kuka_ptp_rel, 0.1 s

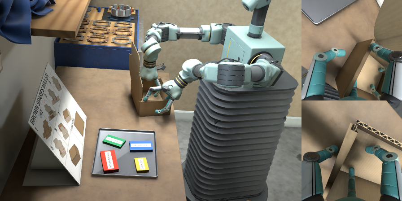R joints 87 17 -85 90 -135 122 127, 505 -51 869, 0 -6 -100, 10 99 -6, 78, tips 0 -47 147, 40 24 146, -41 23 146. L joints 113 37 -120 130 -150 80 61, 514 151 906, 62 -4 -79, 74 -32 59, 63, tips 0 57 145, 23 -13 143, -34 -12 145. Torso joints 271. Base. Camera 922 1489 1787, -24 -82 -52, -97 23 8

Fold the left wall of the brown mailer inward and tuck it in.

R: GRIP(83.5)
L: PTP_REL {A1 0.34, A2 -0.10, A3 -0.03, A4 -0.15, A5 0.47, A6 -0.04, A7 -0.55}
L: GRIP(57.8)
L: SET_thumb({thumb_x 0.0, thumb_y 1.2, thumb_z 0.0})
L: SET_middle({middle_x -1.1, middle_y -0.5, middle_z 0.0})
